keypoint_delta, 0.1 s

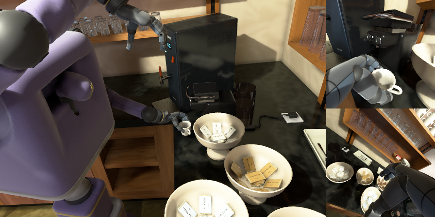R -72 209 646, 0 100 0, 97 0 -23, 83, tips 17 -11 104, 26 92 107, 7 92 107. L 25 738 938, 63 73 -26, -39 1 -92, 51, tips 16 -6 106, 26 -73 106, 7 -73 106. Camera 1728, -6 55 83, 99 11 0

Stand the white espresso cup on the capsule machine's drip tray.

R500500500500500500500501500 L517501537518501529494501507t501481498i500513498m500507499
